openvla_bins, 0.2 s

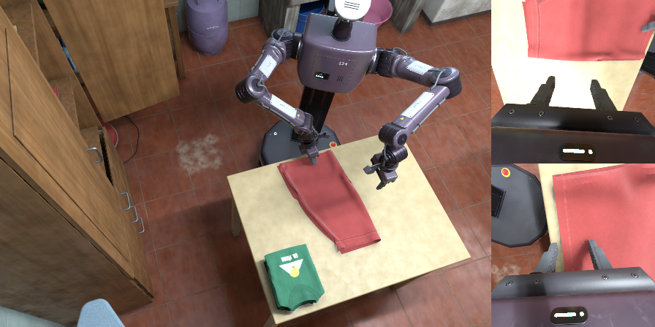R 312 -28 1938, 24 51 82, 29 77 -57, 52. L 510 62 1611, -4 46 89, -30 -85 43, 60. Base. Camera 2505, 3 -46 -89

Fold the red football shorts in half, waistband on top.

129 128 128 128 128 128 120 128 128 128 128 128 128 139 128 128 128
